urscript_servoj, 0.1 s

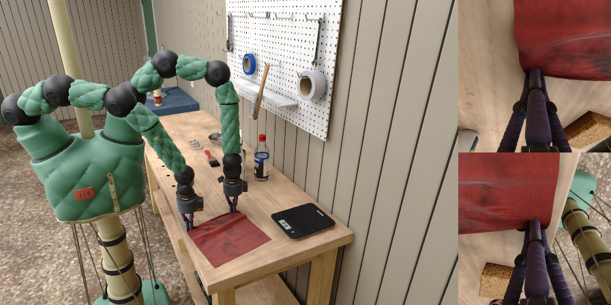R joints -59 85 24 65 -24 25 44, 249 313 13, 0 1 -100, 62 -79 -1, 5. L joints 66 33 39 88 -80 8 51, 218 521 12, 0 0 -100, 62 -78 0, 4. Torso joints 493. Camera 1256 78 832, -83 35 -43, 40 92 -3
servoj([-1.0373, 1.4774, 0.4132, 1.1420, -0.4151, 0.4360, 0.7757]) # right
rq_move(243) # right
servoj([1.1434, 0.5843, 0.6748, 1.5321, -1.3890, 0.1433, 0.8915]) # left
rq_move(245) # left
set_torso([0.493])

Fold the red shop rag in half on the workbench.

servoj([-1.0273, 1.4496, 0.4077, 1.1576, -0.4117, 0.4568, 0.7604]) # right
rq_move(255) # right
servoj([1.1204, 0.5916, 0.5976, 1.5968, -1.3347, 0.1557, 0.8585]) # left
rq_move(255) # left
